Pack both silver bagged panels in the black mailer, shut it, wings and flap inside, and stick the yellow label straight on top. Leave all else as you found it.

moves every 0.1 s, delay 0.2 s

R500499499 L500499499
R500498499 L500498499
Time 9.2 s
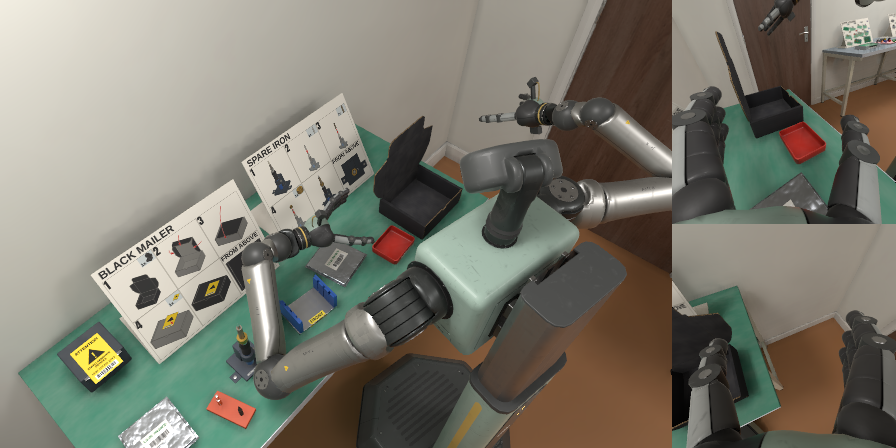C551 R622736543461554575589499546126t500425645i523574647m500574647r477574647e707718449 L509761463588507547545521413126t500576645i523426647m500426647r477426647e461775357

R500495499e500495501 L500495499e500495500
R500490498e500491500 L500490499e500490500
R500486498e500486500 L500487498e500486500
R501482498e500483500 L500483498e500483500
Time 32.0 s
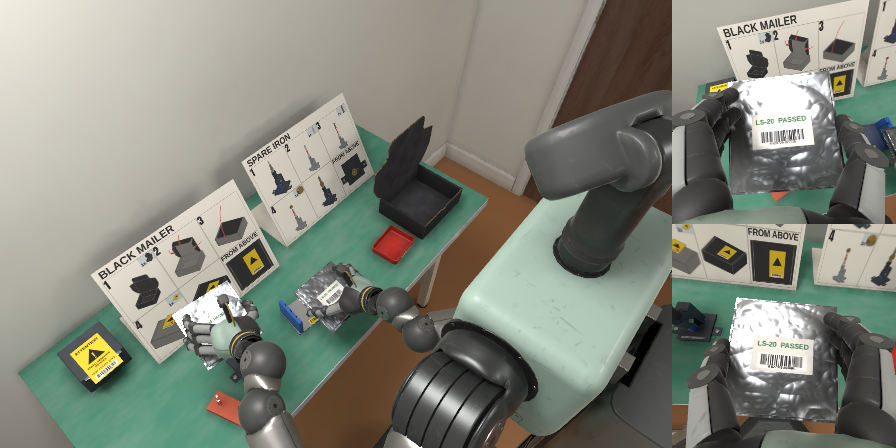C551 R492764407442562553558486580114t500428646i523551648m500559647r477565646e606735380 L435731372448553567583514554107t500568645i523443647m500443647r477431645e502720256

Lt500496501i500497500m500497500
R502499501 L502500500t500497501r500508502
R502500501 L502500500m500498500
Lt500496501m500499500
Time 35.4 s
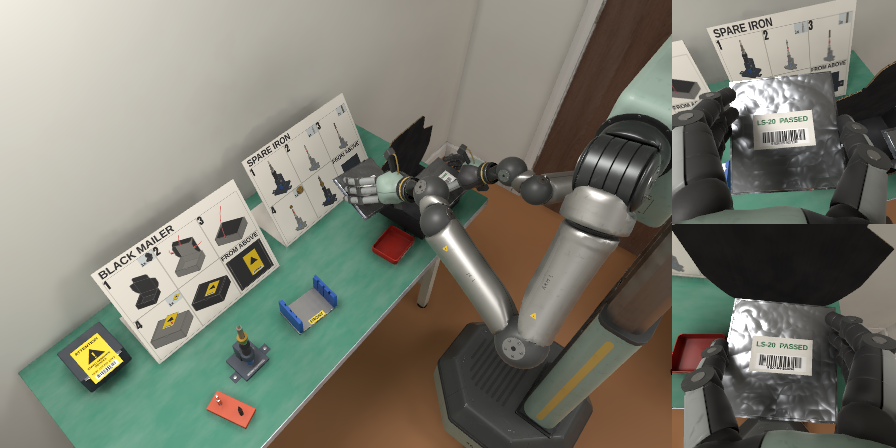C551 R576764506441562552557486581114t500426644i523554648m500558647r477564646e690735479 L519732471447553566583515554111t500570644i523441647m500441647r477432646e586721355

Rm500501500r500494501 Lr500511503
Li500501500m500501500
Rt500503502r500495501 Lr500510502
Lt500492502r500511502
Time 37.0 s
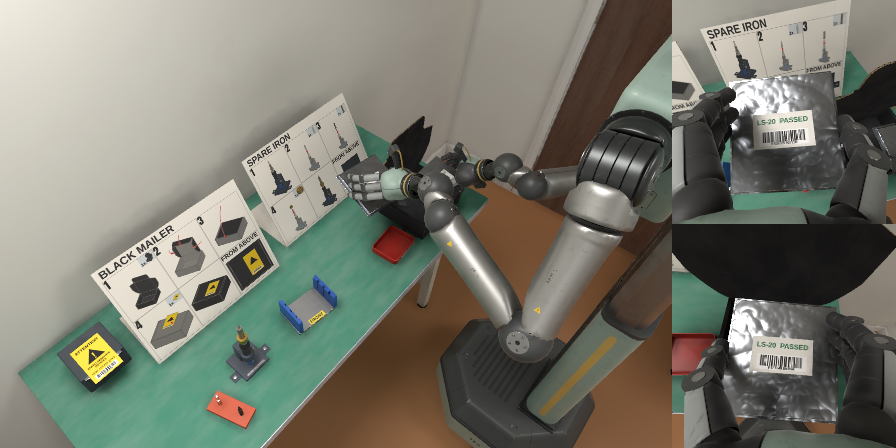C551 R571771511444567549556487582114t500427645i523554647m500559647r477565646e685735482 L520732472447553566583514554111t500570644i523441647m500441647r477432646e587721356

R485523508496499496500t500504501i500502500m500499500r500493501
R490523505496499497500t500504501e488498504
R495524503496499497500r500494501
R498524503497499497500 Lt500493502i500501500r500511503
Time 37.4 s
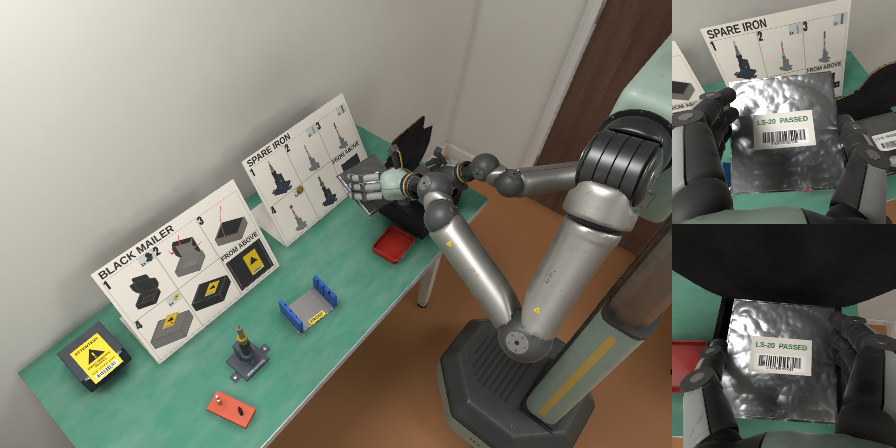C551 R563781514448572545555488583115t500425644i523556647m500558647r477564646e678734483 L519732472447553566583514554111t500570644i523440647m500441647r477432646e587721356

R499524501497499497500 Lt500492502m500501500
R499524501498500498500t500503501
R500520501498500498500 Lr500510502
R501516501i500501499
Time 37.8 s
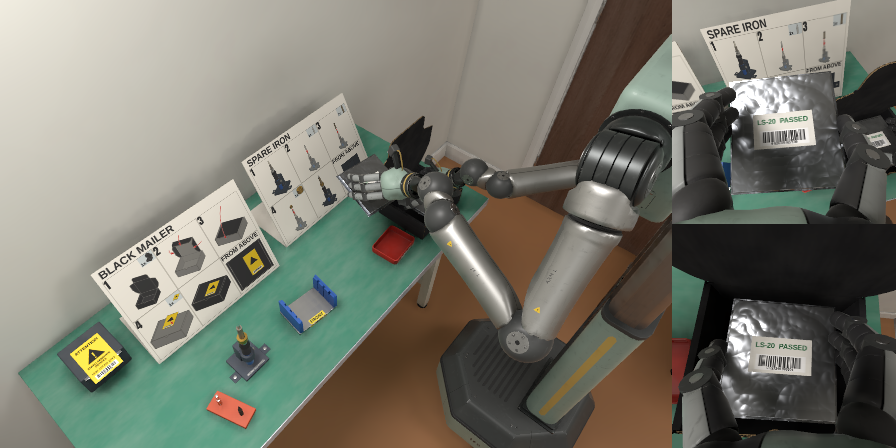C551 R562792515451577542553489584115t500425644i523557647m500558647r477564646e675734482 L520732472447553566583514554111t500570644i523441647m500441647r477432646e587721356

R501513501499500499500
R501512500
R501509500499500500500 Lt500494502
R501505500 Lm500499500
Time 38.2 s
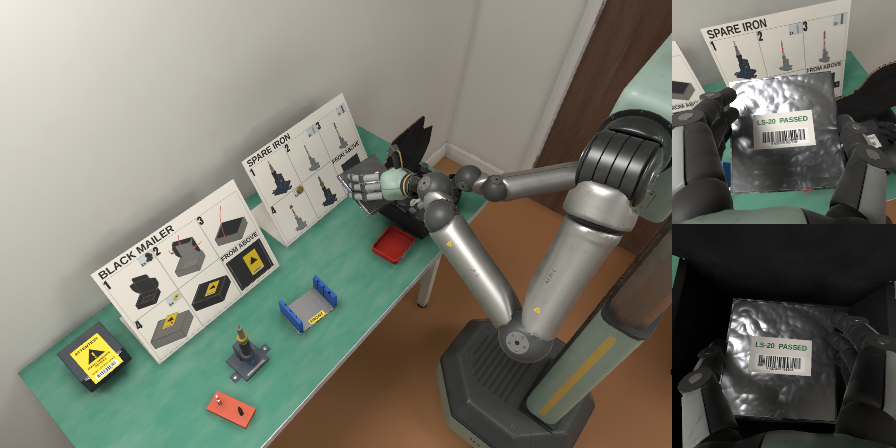C551 R562800515453578540553489584115t500425643i523558646m500558647r477564646e673733481 L520732472447553566583514554110t500569644i523441647m500441647r477432646e587721356

R501502500 Lr500509502
R501500500 Li500499500
hold
Rt500504502
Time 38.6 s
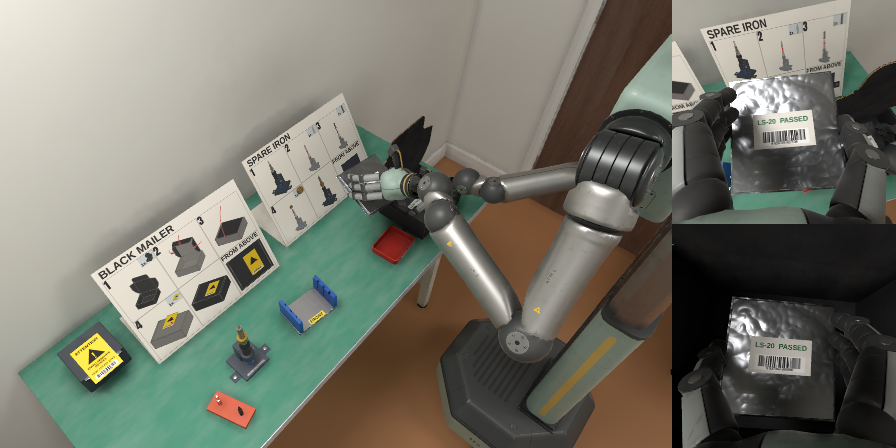C551 R561802515453579540553490584115t500425644i523558646m500558647r477564646e673733481 L520732472447553566583514554111t500570644i523441647m500441647r477432646e587721356

Lt500492502i500501500m500501500r500511503
hold
hold
R501499499 Lr500511502
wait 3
Rt500502501m500500499r500497501 Lt500493501r500510502
Rt500501500m500499500r500499500
